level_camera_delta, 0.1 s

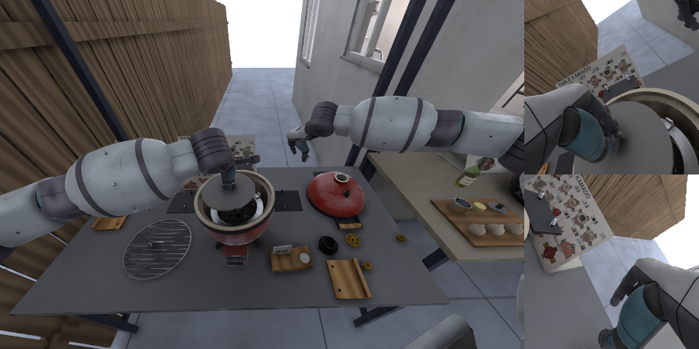R 165 447 644, 23 96 15, -50 -2 87, 27, tips 21 25 153, 22 91 155, 9 54 93. L -120 444 446, -1 100 -1, 23 0 -97, 0, tips 22 -54 152, 33 -66 154, 9 -66 154. Base. Head -21 41. Camera 733, 0 66 75, 100 0 0

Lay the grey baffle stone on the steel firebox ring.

R500500499500500500501t500500500i500500500m500499499 L518535504501505499500t501487495i498506498m499507496 B500500500 E501500
